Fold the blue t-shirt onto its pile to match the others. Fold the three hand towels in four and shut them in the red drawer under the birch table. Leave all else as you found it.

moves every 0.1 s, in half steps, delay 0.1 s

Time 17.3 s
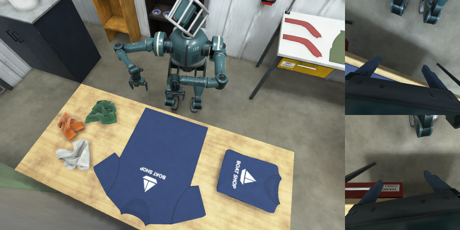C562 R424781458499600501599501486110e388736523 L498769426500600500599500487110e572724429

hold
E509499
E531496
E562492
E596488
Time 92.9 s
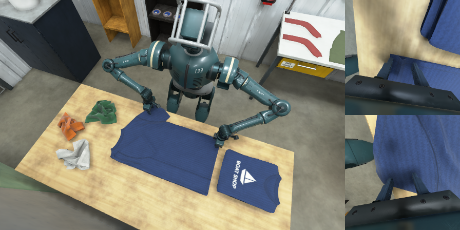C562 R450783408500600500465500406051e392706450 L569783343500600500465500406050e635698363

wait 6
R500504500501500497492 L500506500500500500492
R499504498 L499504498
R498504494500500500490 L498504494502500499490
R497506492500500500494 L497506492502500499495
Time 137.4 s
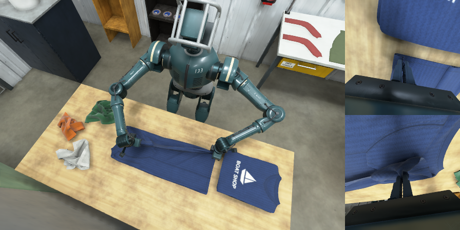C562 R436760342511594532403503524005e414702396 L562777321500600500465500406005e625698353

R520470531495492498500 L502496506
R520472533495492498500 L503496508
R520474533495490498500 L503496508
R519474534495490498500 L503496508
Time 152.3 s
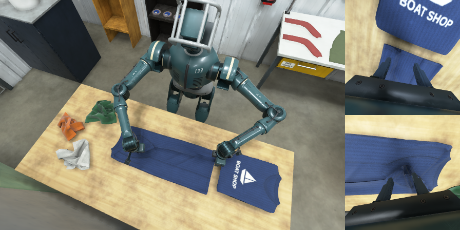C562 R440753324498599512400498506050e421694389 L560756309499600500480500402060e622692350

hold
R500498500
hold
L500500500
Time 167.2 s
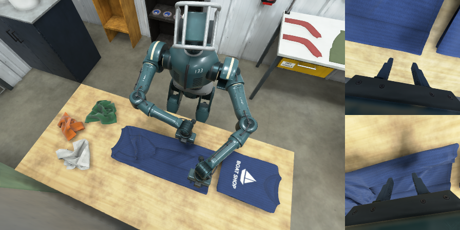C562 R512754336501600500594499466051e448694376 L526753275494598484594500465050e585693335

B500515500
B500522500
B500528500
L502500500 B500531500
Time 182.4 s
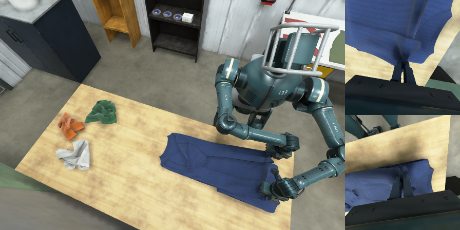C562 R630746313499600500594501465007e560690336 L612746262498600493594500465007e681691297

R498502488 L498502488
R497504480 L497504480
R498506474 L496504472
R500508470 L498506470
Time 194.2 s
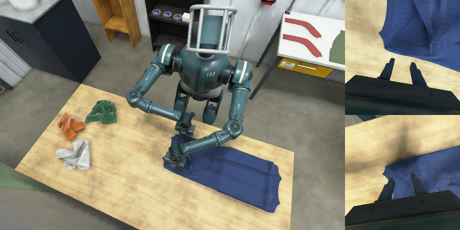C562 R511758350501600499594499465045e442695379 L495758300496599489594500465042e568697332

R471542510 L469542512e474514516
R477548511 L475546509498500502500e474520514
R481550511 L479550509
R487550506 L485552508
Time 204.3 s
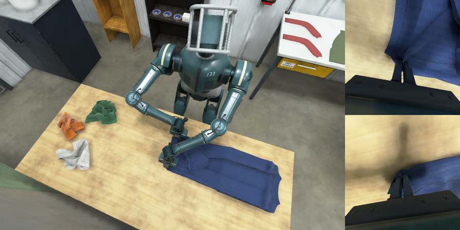C562 R502782353500600500594500465006e437707385 L486782304496599486594499465006e555710340

R504476499 L504474497504500499500
R510462497500500500495 L508460497
R513452494 L511452494504500499500
R515450494 L513448494504500499500
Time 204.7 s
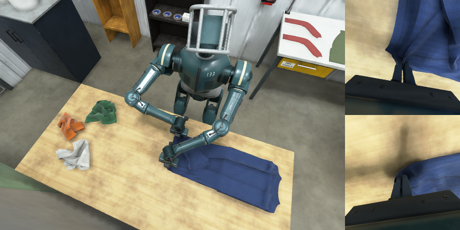C562 R503776353500600500594500465003e437705384 L487776304496599488594500465005e557707339

R515448494 L515448492504500499500
R517450494 L517448492
R521450491 L521448491
R523452491 L523450491
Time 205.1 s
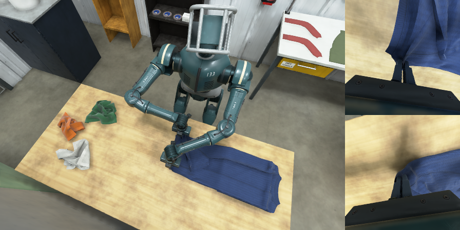C562 R507765351500600500594500465003e439699382 L491765302496599491594500465005e562702336

R525450489500502500500 L525450489e524470485
R527452488 L527450488e524468485
R528452486 L529452488
R529454488 L529452488
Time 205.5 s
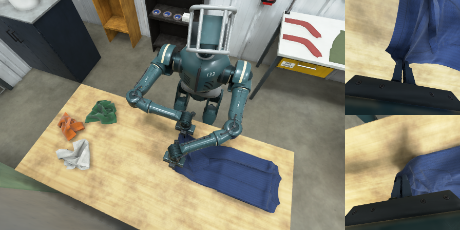C562 R512754349500600500594500465003e443694378 L496755300496599491594500465005e568696332

R530454486 L530452486
R530454486 L530454486
R532454485 L532454485
R533456487 L533454487
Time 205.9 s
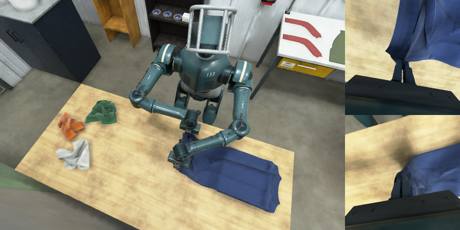C562 R519744346500600500594500465003e449690375 L503744297496599491594501465005e574692330

R532456485 L532454485
R530456486 L530456486
R532456485 L532456485
R532456485 L532456485502500498500
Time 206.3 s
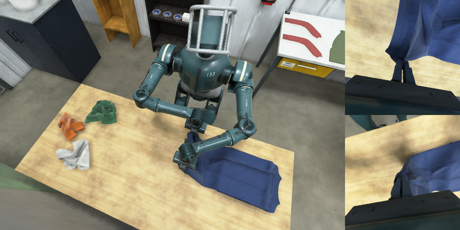C562 R526735344500600500594500465003e455685372 L509735294496599491594501465005e580688329

R534458485 L534458485e522472499
R532460485 L532458485
R534458483498500500500 L534456485502500500500
R536458483 L534458485
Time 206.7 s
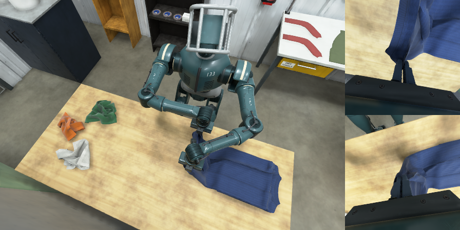C562 R533726341500600501594500465003e463679370 L517726291497600491594500465005e584682329

R538458483 L538458483
R538460485 L538460483502500498500
R538460483 L538458483
R536462483 L536460485
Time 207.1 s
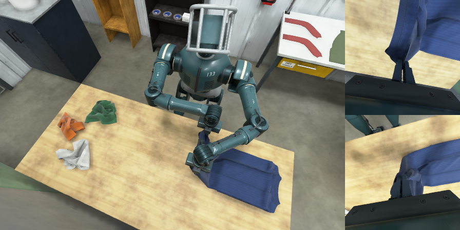C562 R541717337500600500594500465003e472675368 L524717288497600493594500465005e589679329

R534464483 L534466485
R530470486e541472504 L530472486
R523478489e535470505 L523476489502500500500
R515486494e523478505 L515484494
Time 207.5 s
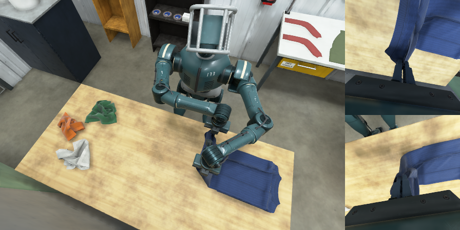C562 R548710334500600500594500465003e482669369 L531710285497600493594500465005e592676329

R508492497500502500500 L508492497
hold
hold
hold
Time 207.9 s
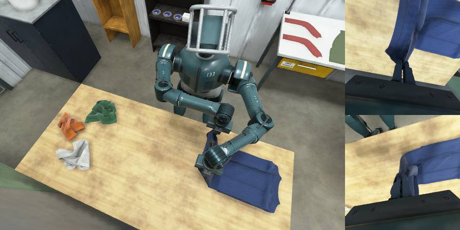C562 R549708334500600501593500465003e485667370 L533708284497600494594501465005e593675329

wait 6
B500503500
B500508500
B500515500
B500521500
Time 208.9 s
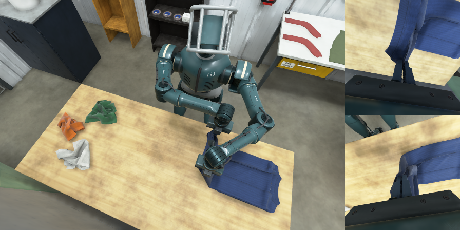C562 R550708333500600500593500464003e486667369 L534708284498600494594500465005e594675329

B501525500
B501529500
B501533500
B500535499
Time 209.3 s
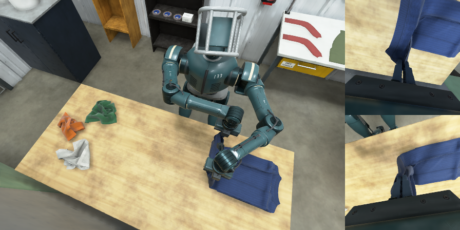C562 R560709330500600500593500465003e496667365 L543708280497600494594500465005e604675325

B500536499
R500498500 B500536500
B501536500
B501534500
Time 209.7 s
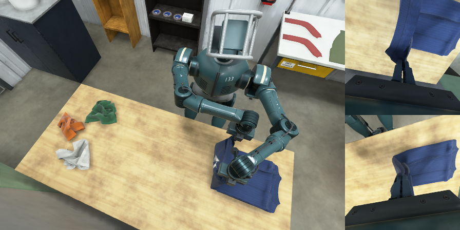C562 R574708324500600500593500464003e510667360 L558708275497600494594500465005e618675320

B501532500
B500528500
L500498500 B500524500
R498500500 B500518500
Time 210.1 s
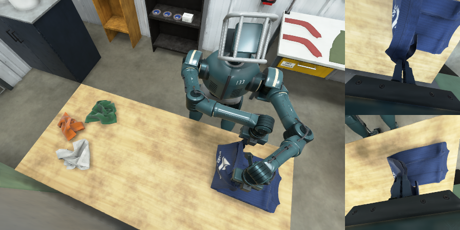C562 R587708319500600501593500464003e523667356 L570708270497600494594501465005e630675315

B500513500
B500507500
hold
hold
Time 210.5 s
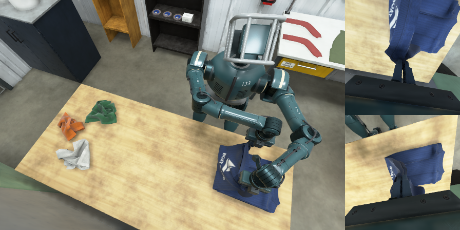C562 R592708317500600501593500464003e528667354 L576708268497600494594501465005e636675313

hold
hold
hold
hold
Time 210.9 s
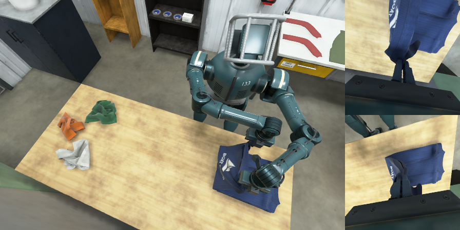C562 R592708317500600500593500464003e528667354 L576708268497600494594500465005e636675313

hold
hold
hold
hold
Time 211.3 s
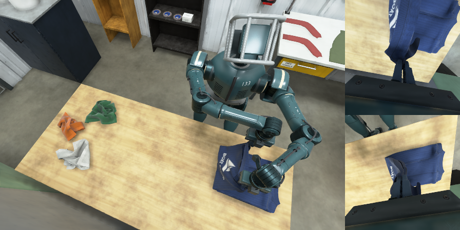C562 R592708317500600501593500464003e528667354 L576708268497600494594500465005e636675313

hold
hold
hold
hold
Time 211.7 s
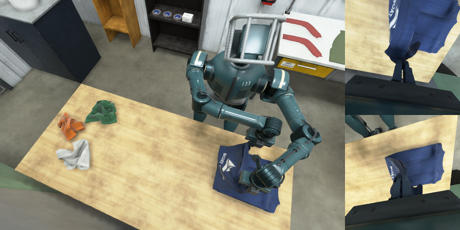C562 R592708317500600500593500464003e528667354 L576708268497600494594500465005e636675313

hold
hold
hold
hold
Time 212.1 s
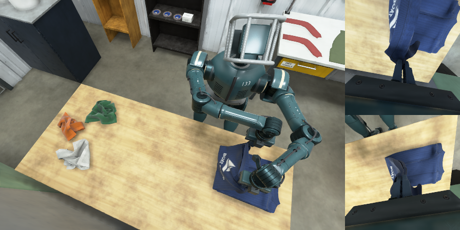C562 R592708317500600500593500464003e528667354 L576708268497600494594500465005e636675313

hold
hold
hold
hold
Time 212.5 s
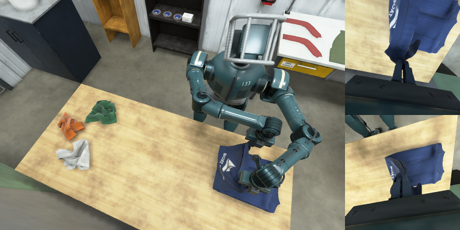C562 R592708317500600500593500464003e528667354 L576708268497600494594500465005e636675313

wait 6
R498500500 L498500500
R496500503 L496500503 B500502500
R492500503 L492500503 B500504500
R492500503 L492500503 B500505500
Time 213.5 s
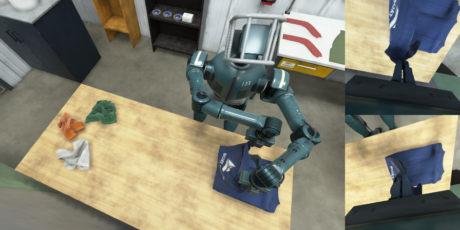C562 R592708317500600500593500464003e528667353 L576708268497600494594500465005e636675313

R490500503 L490500503 B500505500
R486500504 L487500506 B500506500
R485500506 L485500506 B500508500
R485500506 L484500504 B500509500
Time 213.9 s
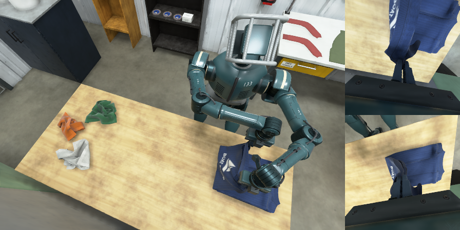C562 R592708317500600500593500464003e527667353 L576708268497600494594500465005e637675312

R483500506 L483500506 B500510500
R481500509 L479500509 B500510500
R479500509 L477498509 B500511500
R477500509 L477500507 B500513500
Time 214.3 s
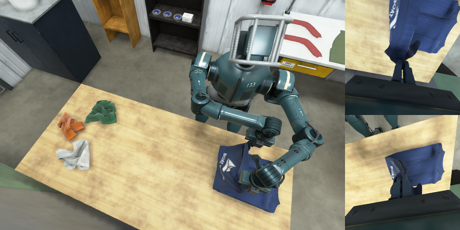C562 R592708317500600500593500464003e527667352 L576708268497600494594500465005e637675311

R475500508 L477500507 B500514500
R475500510 L475500510 B500514499
R473498510 L473500510 B501514499
R471498512 L469500512 B501515500
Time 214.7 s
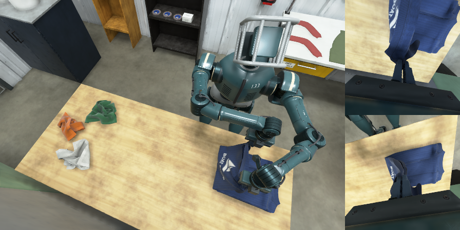C562 R592709317500600500593500464003e526667350 L576708268497600494594501465005e639674309

R471500510502500500500 L471500510 B500516500
R471500512 L471500512 B500517500
R469500512 L469498512 B500517500
R467500513 L469500510 B500517500
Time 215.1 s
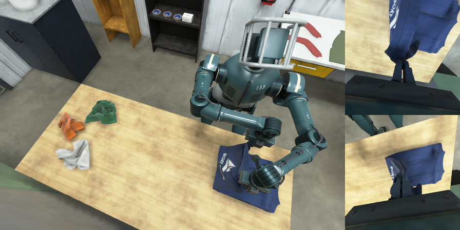C562 R592708317500600501593500464003e526667349 L576708268497600494594500465005e639674308

R467500511 L467500511 B500517500
R467500513 L467500513 B500518500
R467500513 L467498513 B500518500
R467500513 L467500513 B500518499
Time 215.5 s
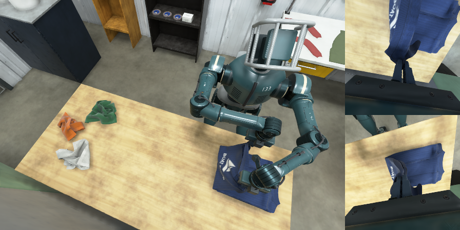C562 R592708317500600500593500464003e526668349 L576708268497600494594500465005e640674306

R467500513 L467500513e471488510 B500517499
R467500513 L467500513e469490510 B500517500
R469500512 L469498512 B500517500
R469500512 L469500512 B501517500
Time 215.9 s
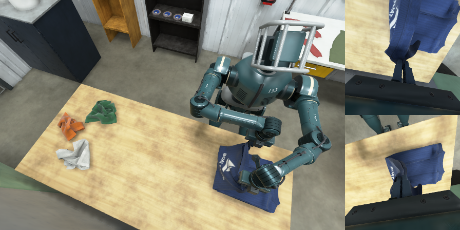C562 R592708317500600500593500464003e526668349 L576708268497600494593500464005e641672306

R469500510 L469500510 B501516500
R469500510 L469500510 B500516500
R471500510 L471500510 B500515500
R473498512 L473498512 B500515500
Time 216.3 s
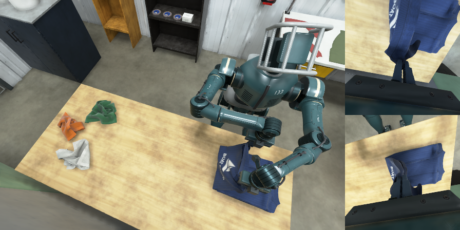C562 R592709317500600501593500464003e526669349 L576708268497600494593500464005e641672306

R475498510 L473500510 B500515500
R475500510 L475500510 B500514500
R477500509 L477498509 B500513500
R477500509 L477498509 B500512500
